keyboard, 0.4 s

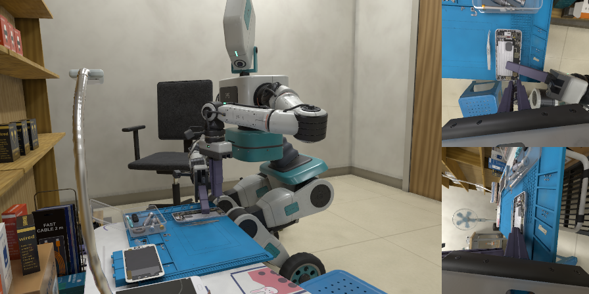R -61 354 997, 14 35 -93, -5 94 34, 0. L -24 308 1029, 0 100 1, -53 -1 85, 9. Camera 373, -1 16 99, 100 3 0

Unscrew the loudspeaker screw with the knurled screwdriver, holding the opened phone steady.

L> s2 x9
